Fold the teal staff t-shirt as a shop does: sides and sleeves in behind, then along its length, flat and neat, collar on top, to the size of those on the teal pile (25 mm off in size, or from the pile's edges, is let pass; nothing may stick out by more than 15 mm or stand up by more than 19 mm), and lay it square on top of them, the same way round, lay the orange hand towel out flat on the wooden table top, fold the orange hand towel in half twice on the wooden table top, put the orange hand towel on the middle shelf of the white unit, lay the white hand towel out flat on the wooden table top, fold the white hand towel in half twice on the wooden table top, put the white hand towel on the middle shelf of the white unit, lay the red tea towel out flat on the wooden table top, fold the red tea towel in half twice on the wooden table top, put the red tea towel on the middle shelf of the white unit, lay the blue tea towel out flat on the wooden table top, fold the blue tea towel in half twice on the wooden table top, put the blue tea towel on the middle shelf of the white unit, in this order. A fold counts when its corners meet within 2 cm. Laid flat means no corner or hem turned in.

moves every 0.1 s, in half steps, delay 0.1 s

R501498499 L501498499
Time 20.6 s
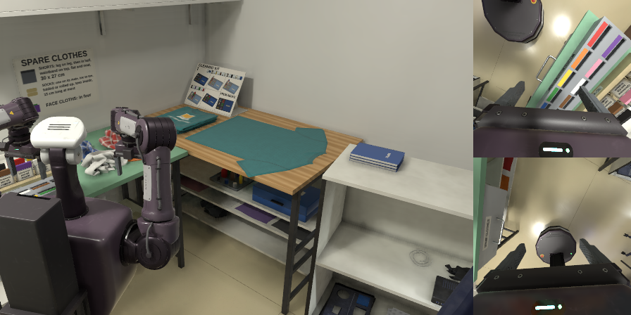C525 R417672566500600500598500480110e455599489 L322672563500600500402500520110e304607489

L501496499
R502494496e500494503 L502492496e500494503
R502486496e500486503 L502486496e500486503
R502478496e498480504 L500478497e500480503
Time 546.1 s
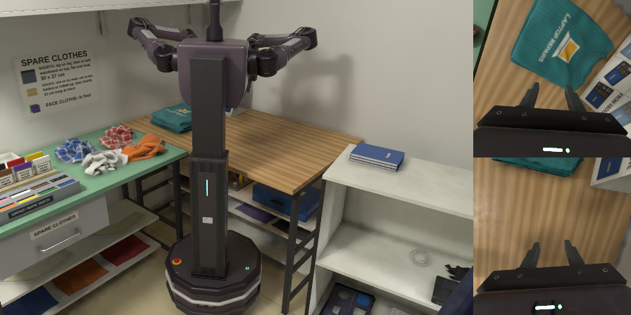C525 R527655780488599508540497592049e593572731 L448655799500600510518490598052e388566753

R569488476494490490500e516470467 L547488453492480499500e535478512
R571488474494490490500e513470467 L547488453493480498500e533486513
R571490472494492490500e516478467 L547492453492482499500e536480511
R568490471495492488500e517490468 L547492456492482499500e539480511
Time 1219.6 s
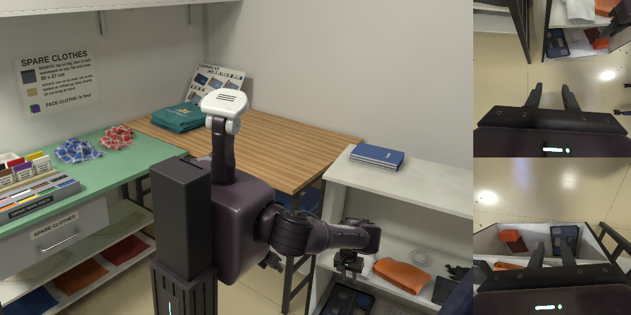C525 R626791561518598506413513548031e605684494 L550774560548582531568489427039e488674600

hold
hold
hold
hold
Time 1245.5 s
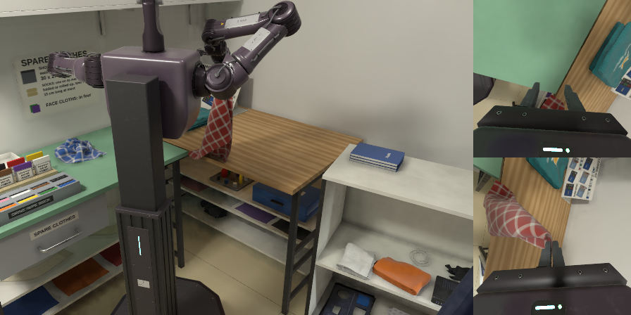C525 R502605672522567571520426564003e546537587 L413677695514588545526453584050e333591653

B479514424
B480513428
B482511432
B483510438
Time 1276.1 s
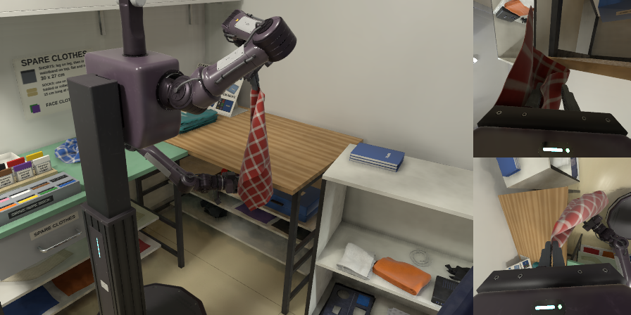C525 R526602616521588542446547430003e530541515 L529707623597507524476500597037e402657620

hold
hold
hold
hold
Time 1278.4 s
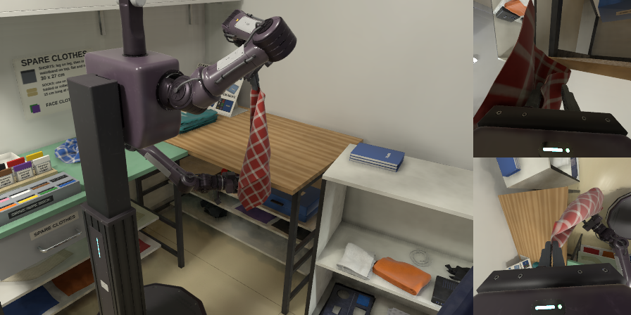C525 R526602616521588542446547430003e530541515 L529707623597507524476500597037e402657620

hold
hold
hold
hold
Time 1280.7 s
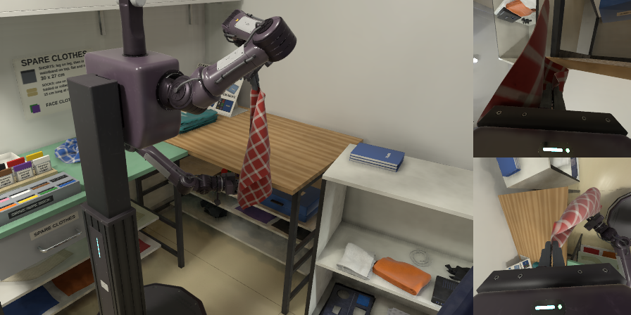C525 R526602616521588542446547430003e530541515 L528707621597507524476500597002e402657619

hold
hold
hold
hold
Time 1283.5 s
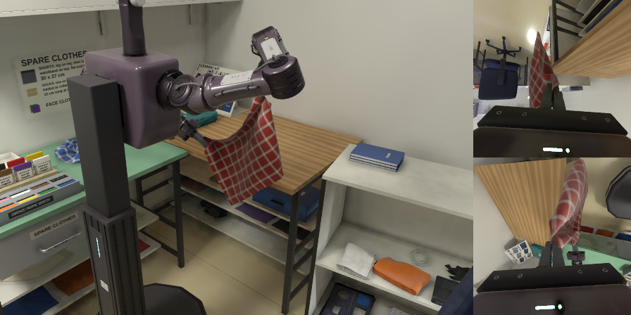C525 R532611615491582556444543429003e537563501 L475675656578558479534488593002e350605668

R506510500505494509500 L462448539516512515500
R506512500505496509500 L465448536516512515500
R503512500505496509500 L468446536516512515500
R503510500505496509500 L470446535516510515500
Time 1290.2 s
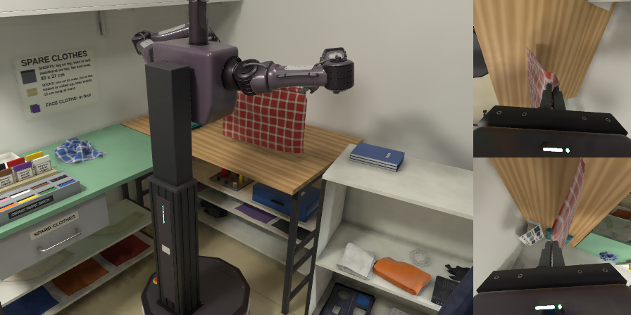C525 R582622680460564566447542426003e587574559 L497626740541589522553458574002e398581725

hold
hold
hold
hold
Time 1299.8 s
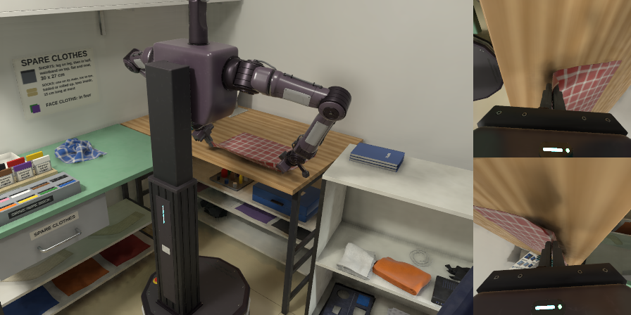C525 R559705655475564573432542439003e588599562 L479709719545586523555453570002e388600718

hold
R499498499
hold
hold
L501500499
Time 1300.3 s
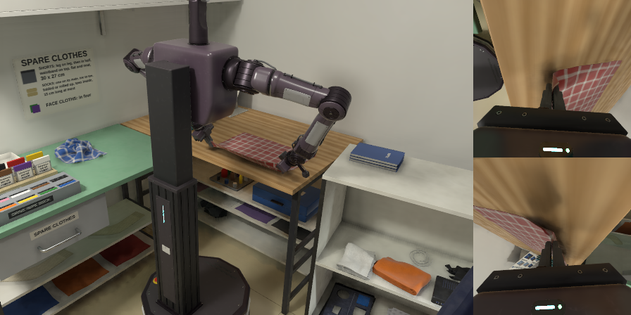C525 R559705655475564572432542439003e588599562 L479709719545586523555453570002e388600718

hold
hold
hold
hold
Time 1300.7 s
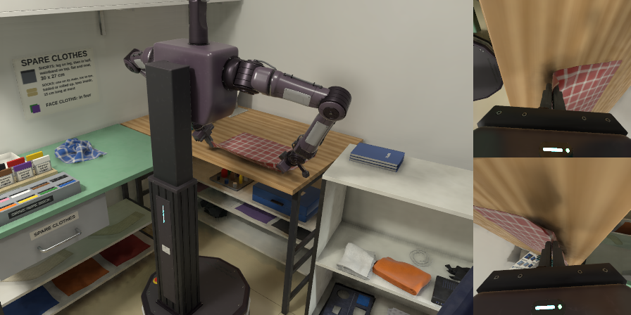C525 R560705655475564572432542439003e588599562 L479709719545586523555453570002e388600718

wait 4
R497502497 L497500497
R496504496 L496502496501500499500
R495504491 L493504495
R492506488 L493504495501500499500
R491508487 L495506494503500497500
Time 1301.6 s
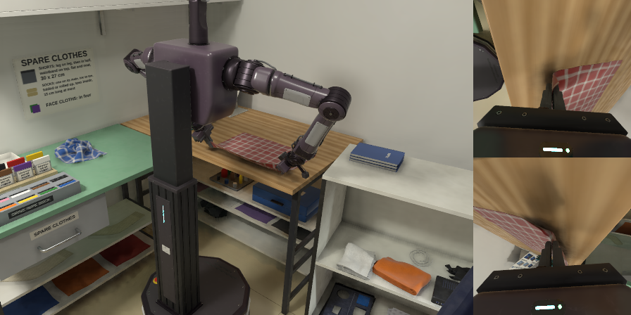C525 R559706654475564573432542439003e588599562 L478709718545586524554453569002e388601718

R492508488e496508496 L495506494
R494508490 L495506494
R494508490 L495506494501500499500
R495504491 L495504494
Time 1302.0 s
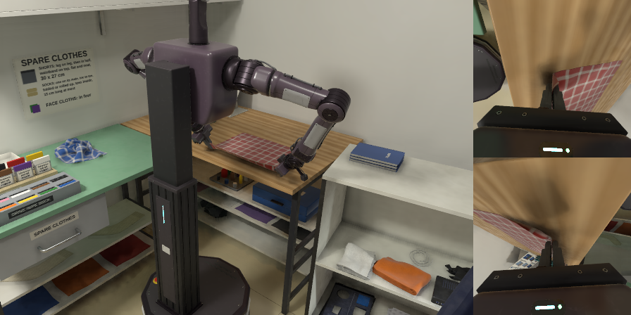C525 R557708652475564572432542439003e587601561 L477711717546585525554451569002e388602717

R496502493500500500513 L496502496501500499514
R496502493 L495500494
R499500493 L493500493
hold
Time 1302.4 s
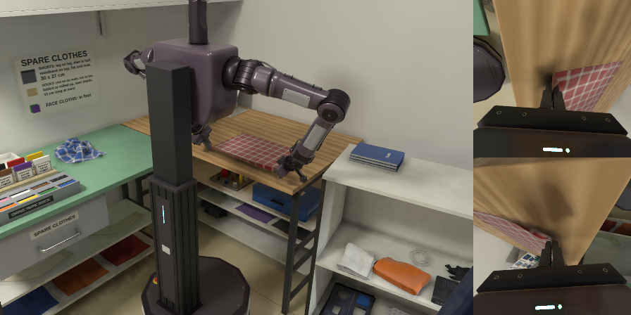C525 R557709651475564572432542439014e587601561 L477712716546585525553450568012e388602717

R497498497 L497498497
R499498496 L496498496
R499498490500500500505 L493498493500500500505
R502496485 L489494491
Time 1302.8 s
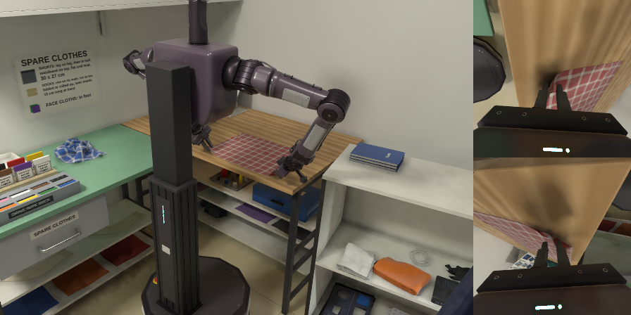C525 R557709650475564572432542439021e587600560 L476712715546585525554450568021e387602717

R504494480501500499503 L487490488
R504490478 L485488486
R504488478500500500504 L485488489500500500507
R508482479 L485482489
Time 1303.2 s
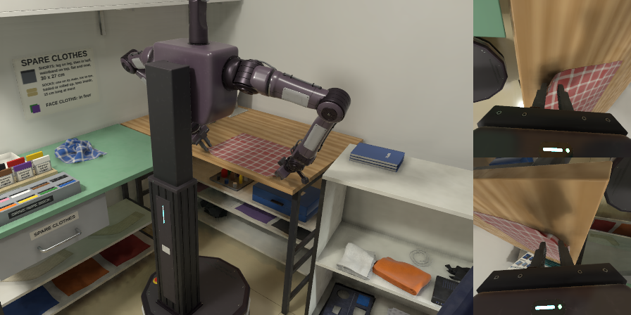C525 R558707645475564573432542440028e586598556 L473709713546585525554450568028e384600715

R508476479500500500504 L486474491500500500504
R508468479 L485466492
R508462479 L486460494
R508464482 L489462494
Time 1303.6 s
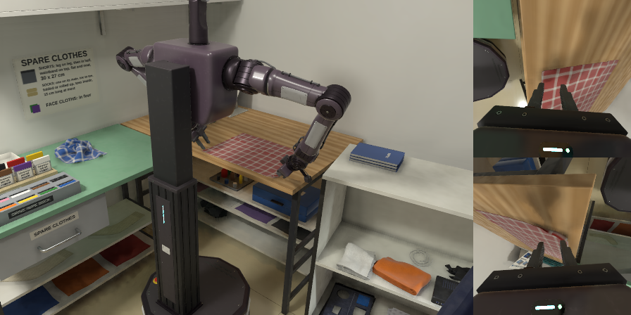C525 R560702641475564573432542440032e582592549 L470704711546585525554451568032e379595711

R506470489 L492470497
R503484495 L496484498
R500496497500500500503 L499496499501500499503
hold
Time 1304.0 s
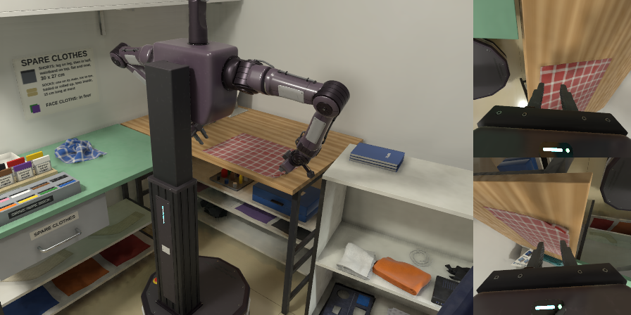C525 R561697639475564573432542440032e580589545 L469698711546585525553450568032e376592709

hold
hold
hold
hold
hold
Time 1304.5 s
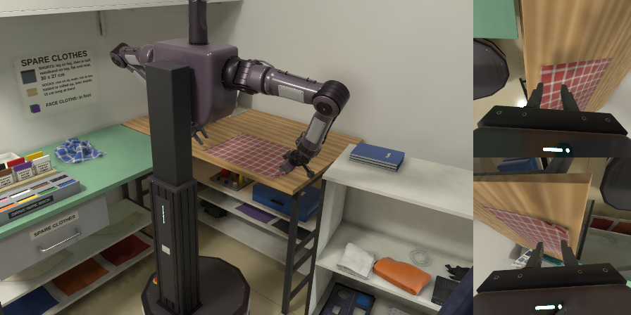C525 R561697639475564573432542440035e580589545 L469698711547585526553450568035e376592709

R497498503496506501497
R493498504493512504500
R488498508491518505500
R487500509488524505500
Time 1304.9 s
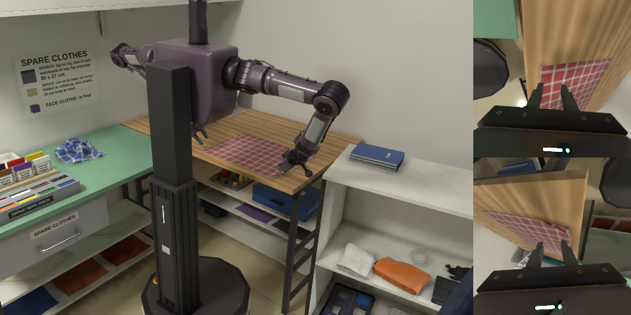C525 R560697640479567572426538444032e580589545 L469698711547585526553450568035e376592709

R487500509487526506497
R487500509487526509495
R487500509487526509500
R487500509487526506500
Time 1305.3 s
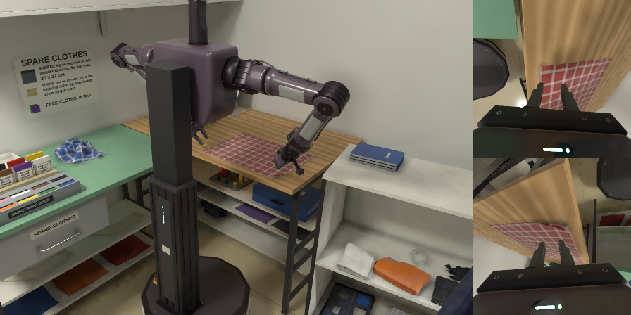C525 R557697642489573567414527456027e581591547 L469698711547585526553450568035e376592709

R488500508487526506500
R490502506487526506496
R487502506485524508500
R487502506485524508500
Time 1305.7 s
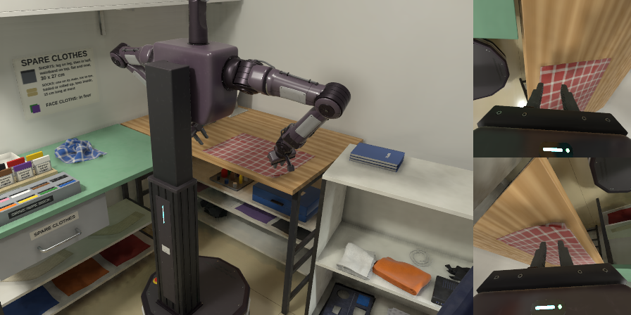C525 R555698644498580559405518473023e583593550 L469698711547585526553450568035e376592709

R491502508487526506500
R493502507487526506496
R490502506488526508500
R488504505487526509500
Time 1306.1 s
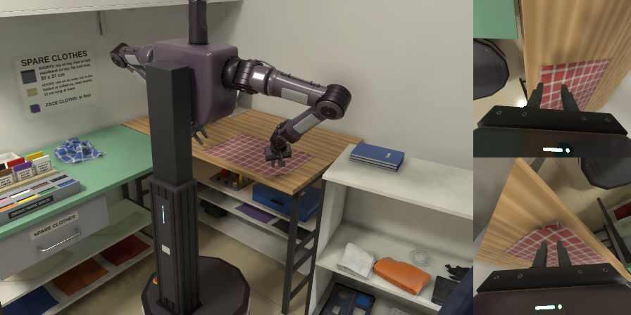C525 R553699646504586551401510492019e586596556 L469698711547585526553450568035e376592709

R490504504485526508500
R493504504485526508496
R493506504485526508500
R493506504487526506500
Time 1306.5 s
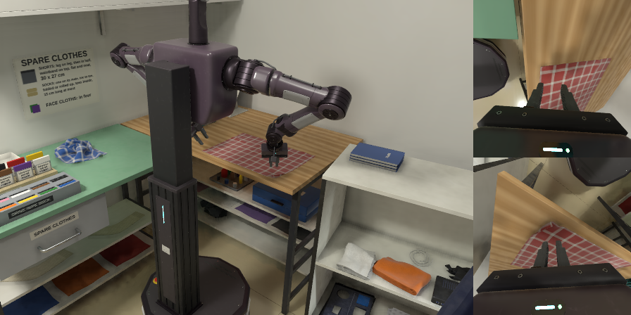C525 R551700647508591541400505508015e589599564 L469698711547585526553450568035e376592709

R493504504487526506500
R494504502485526508496 L499498499
R496506501485526508500
R496508501485526508500
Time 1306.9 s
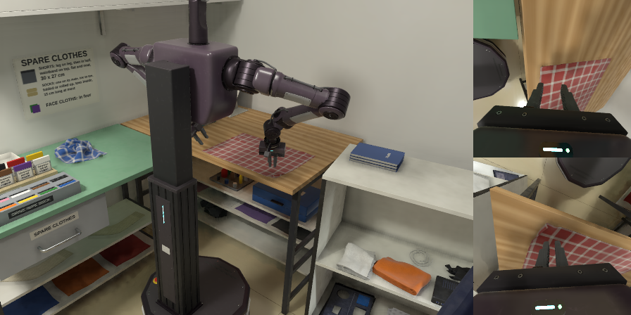C525 R550701648510595530404501527011e591603574 L469698711547585526553450568035e376592709

R496506501487526509500
R497506500487526506500
R497506500487526506500
R496508498485526508496
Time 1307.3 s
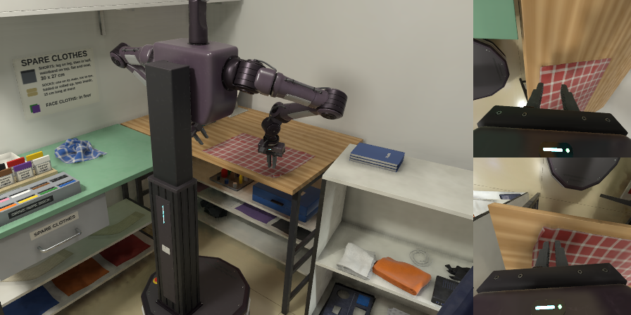C525 R550703649509598517412500548011e591606584 L469698711547585526553450568035e376592709

R497508500485526508500
R497508500488524508500
R499512499491518505500
R500516497494510502500
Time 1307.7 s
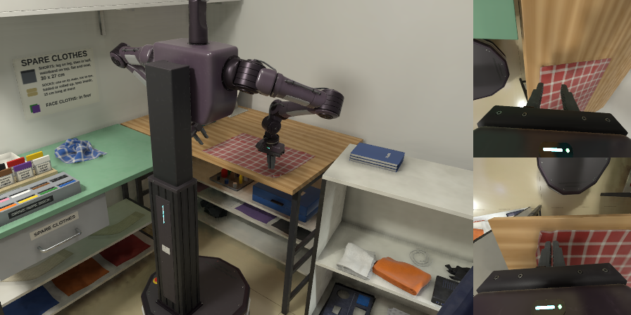C525 R549705649506600508420500560004e590609591 L469698711547585526553450568035e376592709

R500520497
R500524497
R500516497500500500500
hold
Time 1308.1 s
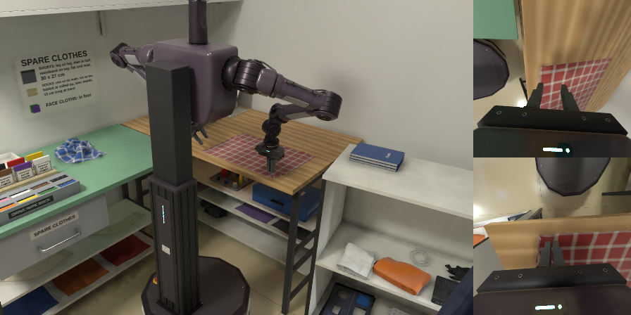C525 R549709649506600507421500562004e590611592 L469698711547585526553450568035e376592709

R499500499
hold
R500502497
R501510499
R501520499
R499520499
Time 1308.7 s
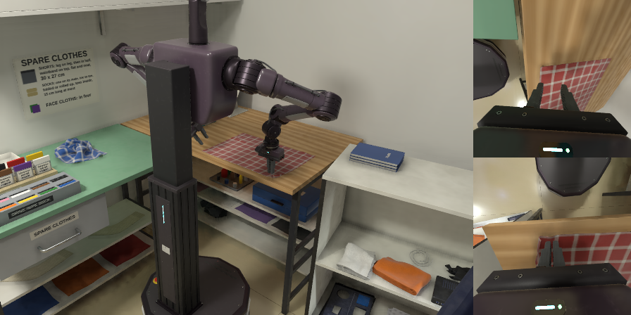C525 R549712649506600506421500562004e589612592 L469698711547585526553450568035e376592709

R499514499
R499510499
R500506497500500500508
R502502496497502497500
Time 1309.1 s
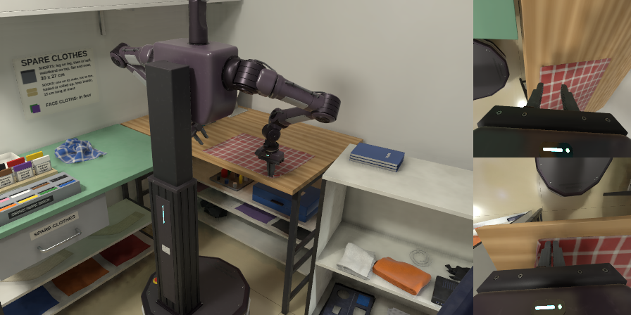C525 R549714649506600506421500562004e589613592 L469698711547585526553450568035e376592709

R505502493496502496516
R509502492497500497500
R509502489500500500524
R508502491
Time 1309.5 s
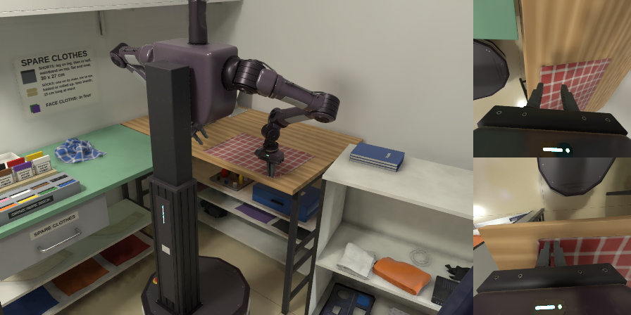C525 R550714648508600505422503562020e589613592 L469698711547585526553450568035e376592709

R508502491501500501509
R508502491
R506504492500500500508
R508502491e503494497
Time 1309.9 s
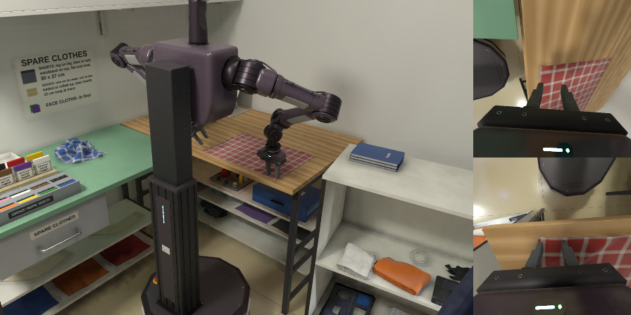C525 R552714647507600506422502562042e589612590 L469698711547585526553450568035e376592709

R508502491500500500506e503492497
R508502491
R506502492
hold
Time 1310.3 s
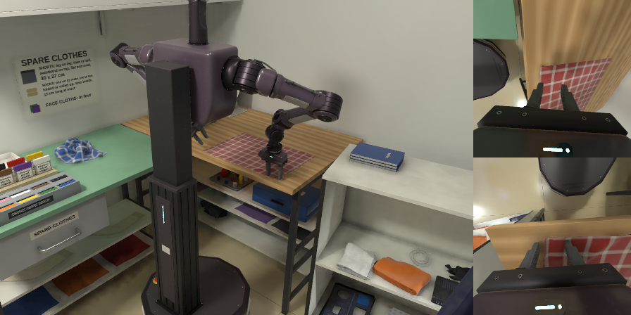C525 R553714646506600506422501562050e590610588 L469698711547585526553450568035e376592709

hold
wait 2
R502500496
R502496496
R500490497
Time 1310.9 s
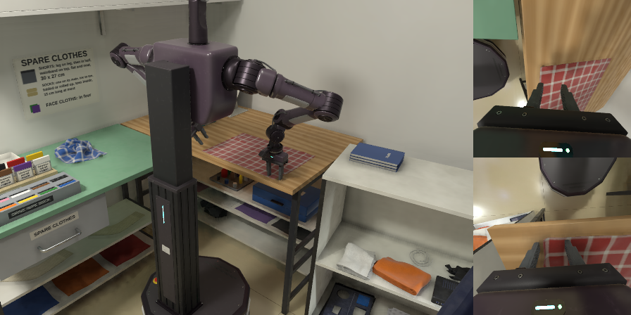C525 R554714645506600506422501562050e590610588 L469698711547585526553450568035e376592709

R500484500
R500480500501508501500
R501478501501518501497
R507474505501524501500
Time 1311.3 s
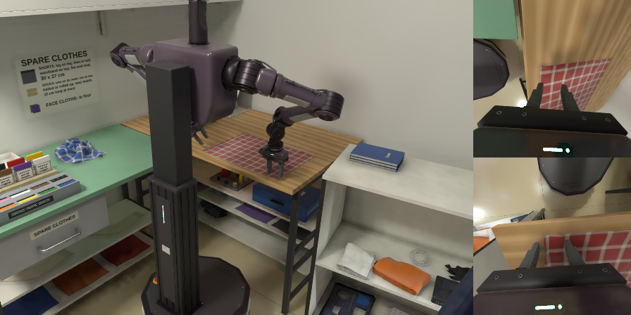C525 R554710646506600506426501567050e590609587 L469698711547585526553450568035e376592709

R509470510503526503500
R512466513503528503500
R515466516503526503497
R513470515501522501500
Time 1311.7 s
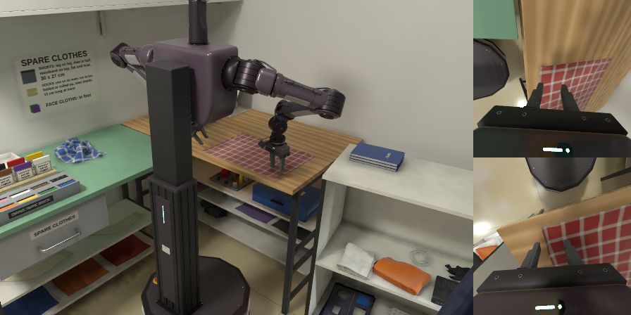C525 R557703649505600507441498581044e591606587 L469698711547585526553450568035e376592709

R509478510501516501500
R504488504
R501496501500502500500
R499498499
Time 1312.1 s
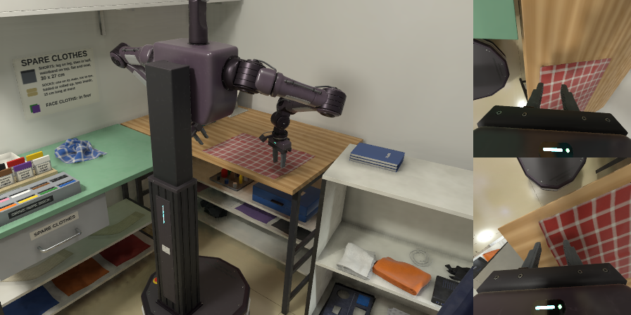C525 R558700651505600507447497585044e591606587 L469698711547585526553450568035e376592709

hold
hold
B508502499
B520505498
B531507498
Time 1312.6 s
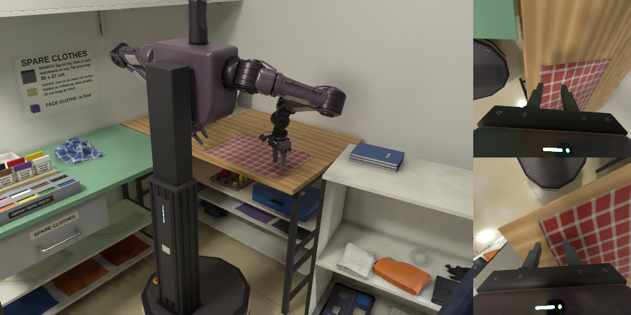C525 R558699652505600507447497585044e593606590 L469698712547584526553449568035e378592713

B534508498
B531508498
B521506498
hold
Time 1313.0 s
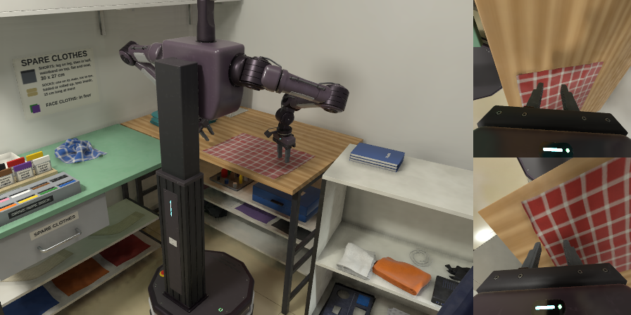C525 R566700666505600506448497585044e598606602 L477699727547585525554450568035e384592726

hold
hold
hold
hold
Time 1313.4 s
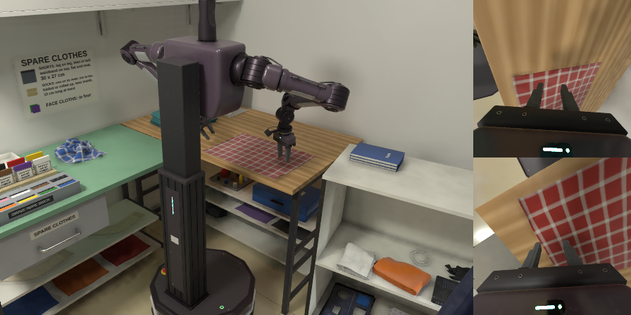C525 R564699664505600507448497585044e598606601 L476698725547584526554449567035e384592725

hold
hold
hold
hold
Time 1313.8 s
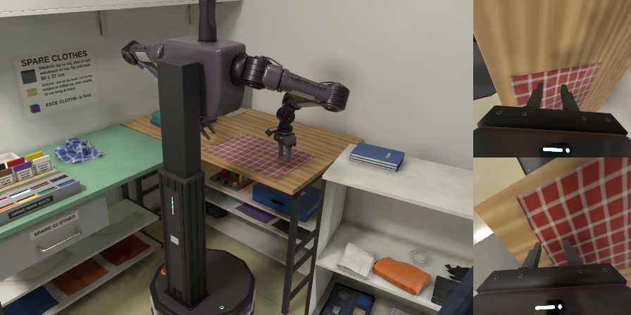C525 R565700666505600506448497585044e598606602 L477699727547585525554450568035e384592725

hold
R504494502500506500500 L507496502497500503500
R510488505499514501497 L514490509497500505500
R517484507500520503500 L522486515495498510500
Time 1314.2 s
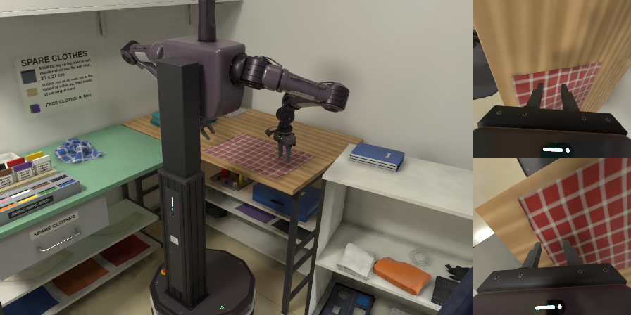C525 R566699666505600506451497587044e598605602 L478698727546585524555451568035e385592726

R521482508500526503500 L526486517492498512500
R523482511497528503500 L528486523492498515500
R525486516497530503500 L530488524492498515500
R524488518498530504497 L531490526492498512500
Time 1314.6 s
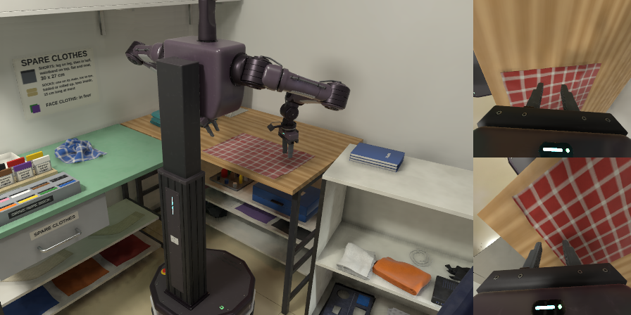C525 R571695669504600504472498596041e598604603 L484695733536591520558462572035e392595732

R526490520498528504495e503488519 L531492529492498512500
R527492521499528501500e503488524 L531494532492498515500
R528494526499528501500e501492526 L534496532492498515500
R530496527498528504500e500492530 L535496533492496515500
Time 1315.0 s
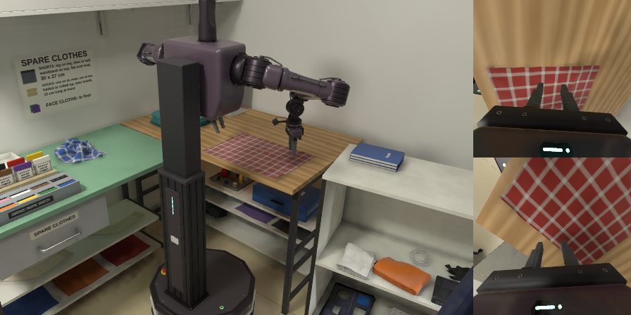C525 R577694674502600502494499600036e599602607 L492694740526595514560472575035e405597740

R528498529498530504500e499490533 L533496535492496515500
R528498531499530501500e498494534 L533498537494498514500
R528500531499528501497e496496535 L535500539494500511497
R529502536499528501500e495496539 L536502540494500511497
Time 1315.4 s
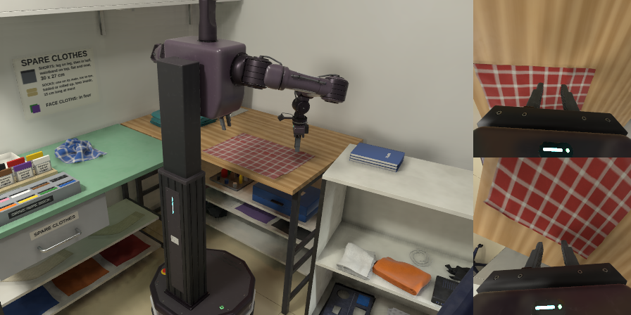C525 R583694681500600500514500599036e599600614 L499694747517598510561482577035e419598745

R532506539500528500496 L534506542494500511500
R536512543500528500500 L538512546495500510500
R537518548500528500500 L541518549495498510500
R541522552500528500500 L542522551495500510500
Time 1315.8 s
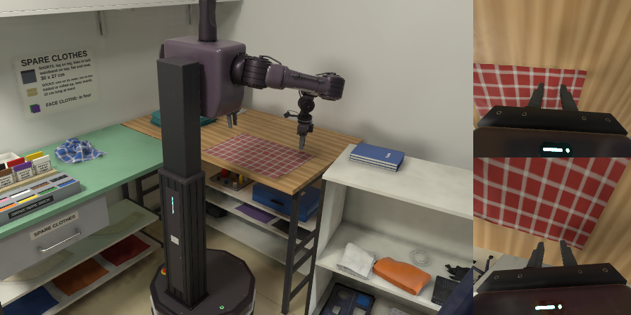C525 R592697692499600499537501593032e596602623 L508697759508600504562492578032e434600747

R542526554500528500500 L542524554495500510500e594510494
R543528555499528499500 L543528555495500510500e608510487
R543528555499526499500 L542530554495500510500e619510475
R536524546500522500500 L534526545495500507500e610508467
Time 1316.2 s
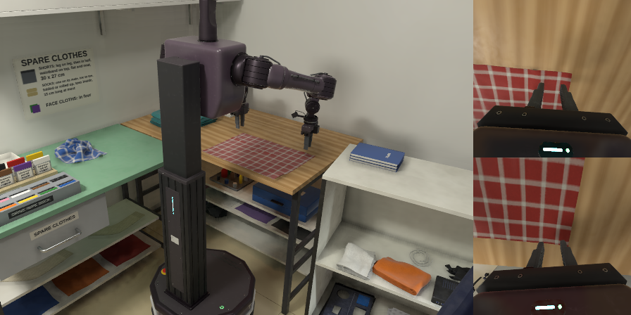C525 R600702703498600498554502584032e589605638 L517702770501600500562499578032e456602744

R526516533500516500500 L525514534498498504500
R512506513 L510504518
R501500501501502499500
L495498497
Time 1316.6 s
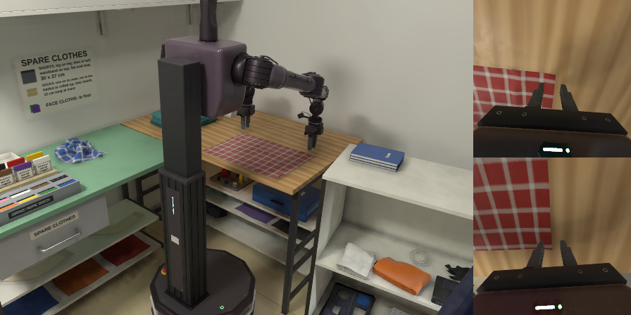C525 R606706709498600498562503579032e584607646 L522706776498600498562503579032e467603740

hold
hold
R499498496
R498502494499500499497 L497502497500500500497
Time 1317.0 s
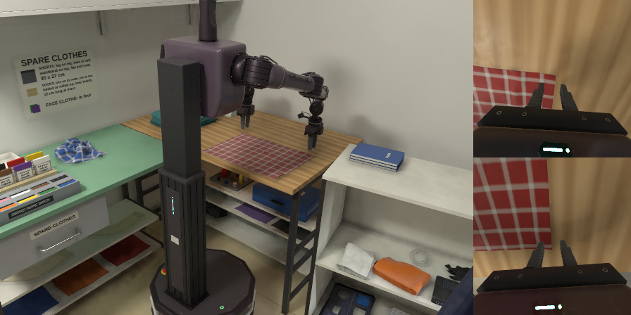C525 R606706709498600498562503579032e584607646 L522706776499600498562502579032e467603740

R498508491 L499508496
R501516489500500500500 L499516496
R502522487501500501495 L500522497
R502524487 L502524496
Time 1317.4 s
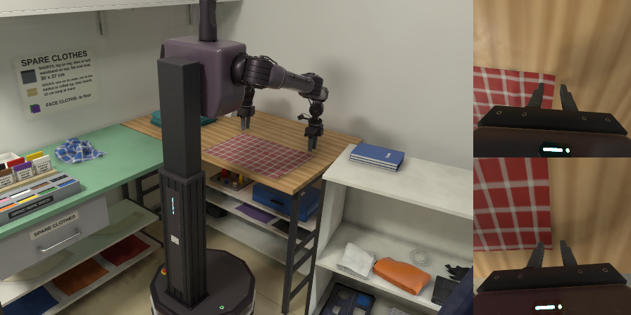C525 R606709708498600498562503579027e583609646 L522709776498600498562503579032e470605738

R502520490 L500520494
R501516492 L498516494500500500497
R498510494 L496512498
R496506496 L496508496
